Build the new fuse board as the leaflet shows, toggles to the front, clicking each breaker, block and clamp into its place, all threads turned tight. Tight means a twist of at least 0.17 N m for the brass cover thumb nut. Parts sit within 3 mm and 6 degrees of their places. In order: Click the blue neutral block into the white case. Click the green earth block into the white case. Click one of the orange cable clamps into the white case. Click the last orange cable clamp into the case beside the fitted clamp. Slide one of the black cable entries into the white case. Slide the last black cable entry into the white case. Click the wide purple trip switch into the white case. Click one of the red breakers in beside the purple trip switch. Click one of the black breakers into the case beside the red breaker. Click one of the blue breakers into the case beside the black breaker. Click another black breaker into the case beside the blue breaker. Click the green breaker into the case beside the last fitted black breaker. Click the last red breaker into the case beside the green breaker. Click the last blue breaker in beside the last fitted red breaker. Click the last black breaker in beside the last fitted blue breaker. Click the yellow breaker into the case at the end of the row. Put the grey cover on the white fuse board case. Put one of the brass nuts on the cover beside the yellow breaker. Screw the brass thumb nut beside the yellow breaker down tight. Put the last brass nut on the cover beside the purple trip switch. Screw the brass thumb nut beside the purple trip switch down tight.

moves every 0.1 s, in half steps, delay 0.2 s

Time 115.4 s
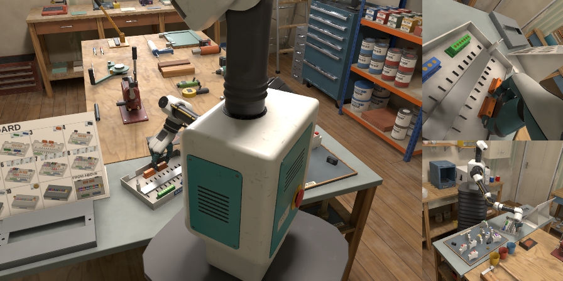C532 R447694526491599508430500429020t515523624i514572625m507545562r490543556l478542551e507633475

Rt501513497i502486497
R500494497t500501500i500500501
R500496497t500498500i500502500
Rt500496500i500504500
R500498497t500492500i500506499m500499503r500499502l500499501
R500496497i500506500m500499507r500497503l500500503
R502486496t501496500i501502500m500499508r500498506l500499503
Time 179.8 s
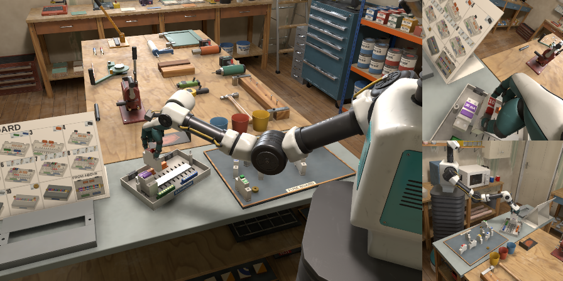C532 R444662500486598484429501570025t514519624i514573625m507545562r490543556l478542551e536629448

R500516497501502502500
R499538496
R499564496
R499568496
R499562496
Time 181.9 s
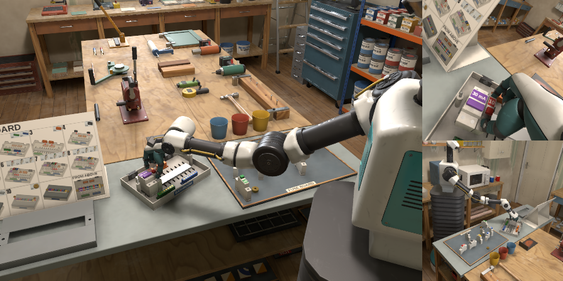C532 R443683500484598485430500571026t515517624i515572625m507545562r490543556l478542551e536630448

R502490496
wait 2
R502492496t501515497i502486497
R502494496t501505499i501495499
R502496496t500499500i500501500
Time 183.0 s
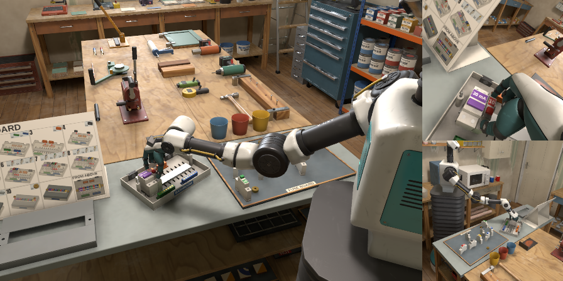C532 R443683499484598485430500571032t515514624i515577625m507545563r490543556l478542551e537631447

R527454500502506499500m500500506r500499504l501500503
R556452507502514496500m500500505r500500504l500500503
R591464511504522495500m500499504r500500502l500500502
R614480515504526495500r500500502
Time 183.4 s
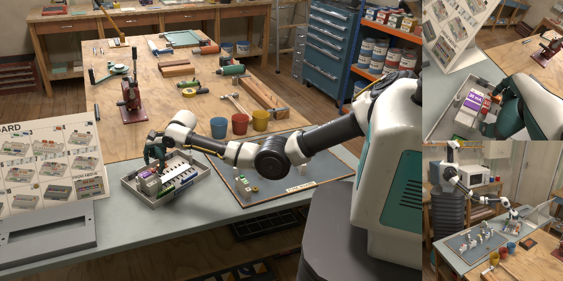C532 R446677500485598486431500573037t515511624i515582625m507544571r490541562l479540556e538633447

R626494516505530494500r500500502
R628496518504530492500r500500502l500500501
R628496518503530490500r500499501
R628496518503530490500r500499501
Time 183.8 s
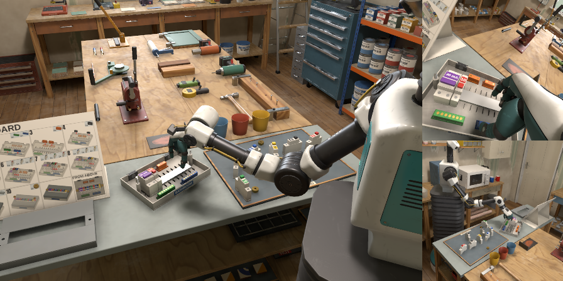C532 R468673503485599491446499584037t515511624i515582625m507543574r490541565l478540558e552645445

R626496516503530490500l501499501
R628496518503530490500
R628496518503530490500
R626496519503532490500
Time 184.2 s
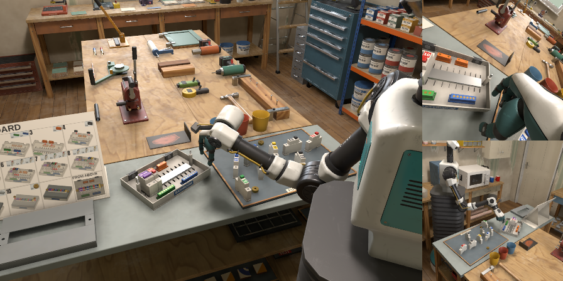C532 R493673507489599496464500593037t515511624i515582625m507543574r490540566l479539559e568654446

R626496519503532490500
R624496520501530492500
R618496517500528490500
R609494516500526490500
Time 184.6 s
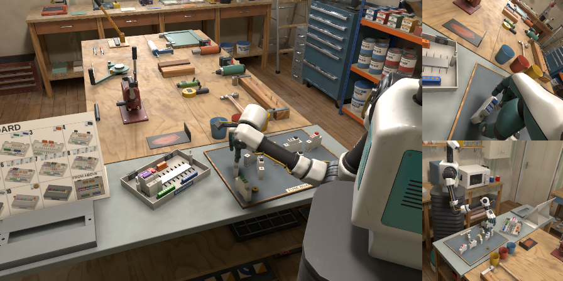C532 R518673511494600500484500599037t515511624i515582625m507543574r490540566l479539560e587657450

R584494512500522493500
R557496508499514496500
R530498504500508497500
hold
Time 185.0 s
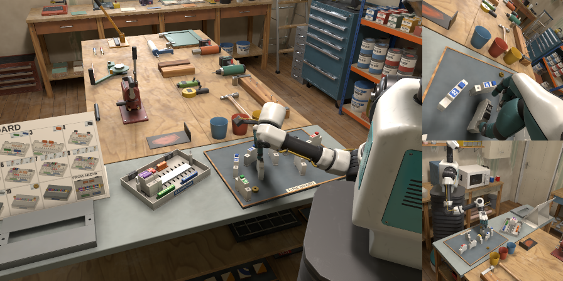C532 R538672514499600500501500600037t515511624i515582625m507543574r490540566l479539560e607653460

hold
hold
hold
hold
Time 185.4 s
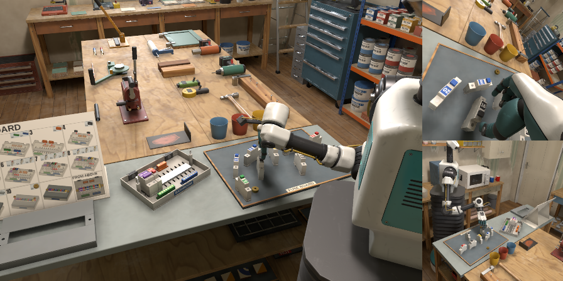C532 R541672515500600500503500600037t515511624i515582625m507543574r490540566l479539560e611651462

R497498500
hold
hold
hold
R499510498
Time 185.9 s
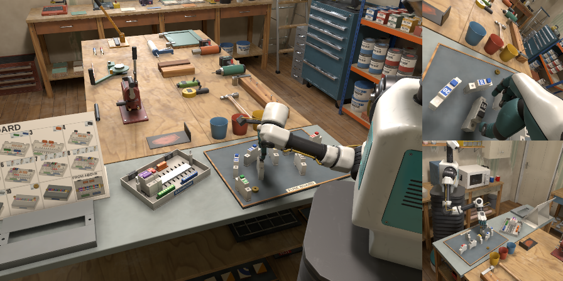C532 R540672515500600500503500600037t515511624i515582625m507543574r490540566l479539560e611651462

R499522498
R500536497
R500540497
R500536497500498500500
R499526498
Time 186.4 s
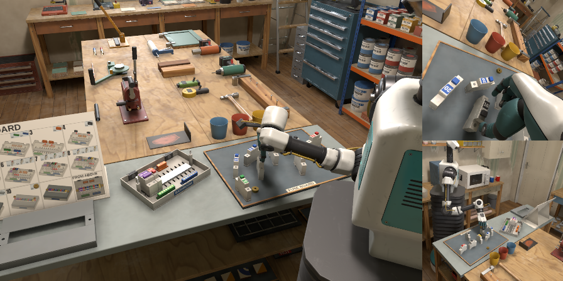C532 R540676515500600500503500600037t515511624i515582625m507543574r490540566l479539560e611652460

hold
hold
R499498498
hold
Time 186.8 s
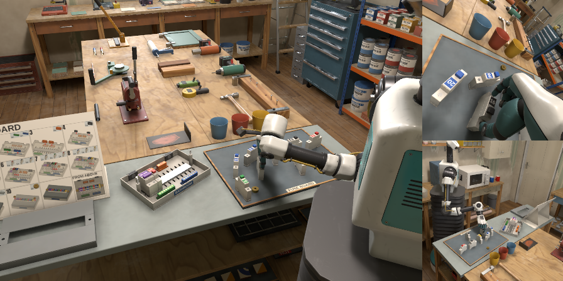C532 R541682515500600500502500600037t515511624i515582625m507543574r490540566l479539560e612653457

hold
Rt500505500i500495500
hold
Ri500495500
Rt500504500i500495500
hold
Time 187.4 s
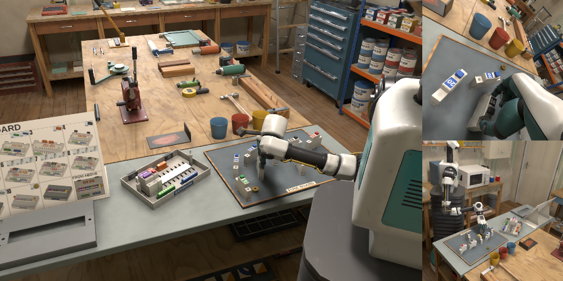C532 R541683515500600500502500600031t515515624i515578625m507543574r490540566l479539560e612653457

Rt500504500i500495500
Rt501502500i501498500
Rt501509499i501491499m500500498r500500498l500500498
Rt501516497i502484497m500500497r500500497
Rt501518496i502482496m500500497r500500497l501500497
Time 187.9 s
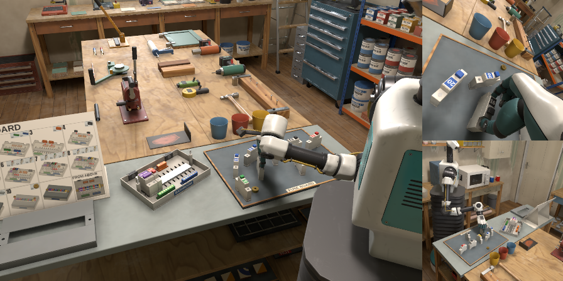C532 R541683515500600500502500600027t515517624i515575625m507543574r490540566l479539560e612653457

R498488497t501520496i502481496m500500497r500500497
R498468497m500500497r500500497l501501497
R499440498m500500497r500500497
R499414498i502481495m500500497r500500497l500500498
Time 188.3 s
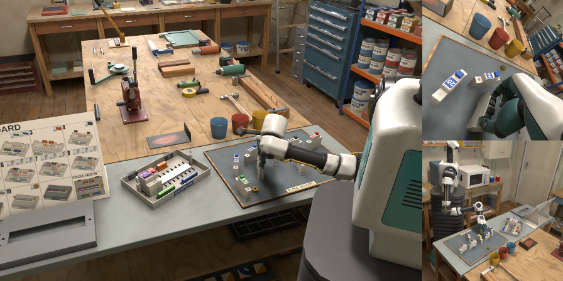C532 R541682515500600500502500600024t515519624i515573625m507543570r490540562l479539556e612653457

R483406497500498500500t502519496m500500497r500500497l500500498
R458412493499490498500
R426436489499482498500m500500497r500501498l500501498
R398466484500476500500
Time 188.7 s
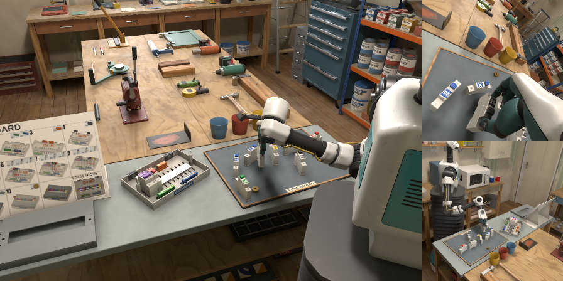C532 R539666515499600500501500600024t515519624i515573625m507543566r490540559l479540553e610650464

R381490481500472500500
R378498481502470499500m500501499r499501499l500501499
R380498482502468499500
R380498482501468502500
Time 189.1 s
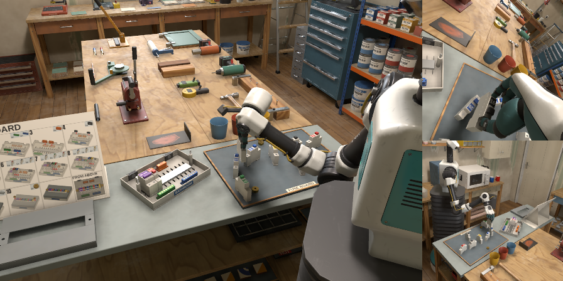C532 R519660512500600499484501599024t515519624i515573625m507543564r491541557l479541552e586654457

R380500482501470502500t501519496m500501500r500502499
R381500481501470502500
R381498481501470502500
R381498481501470502500
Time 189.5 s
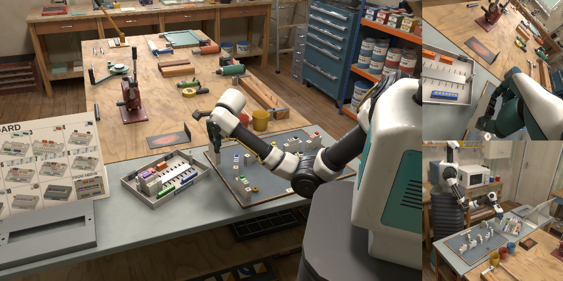C532 R495661509501600500463500593025t515519624i515573625m507545563r490542556l478541551e565651449

R380498482500470503500
R381500481500468503500
R387498482501470502500
R395500484501474502500
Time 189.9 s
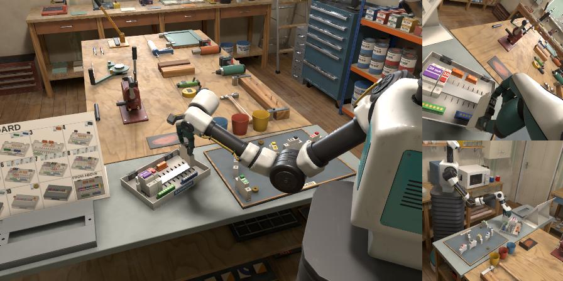C532 R470661506501600500444501583025t515519624i515573625m507545563r490543556l478541551e549643445

R412498486500478503500
R437498491500484503500
R462498495500490503500
R485498496
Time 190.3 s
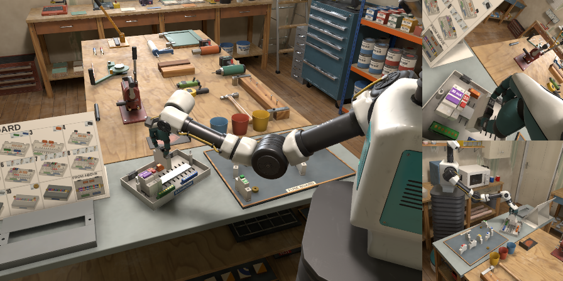C532 R451661503501600500430501572025t515519624i515573625m507545563r490543556l478541551e536631445

hold
R503496498501500502500
hold
R502500499
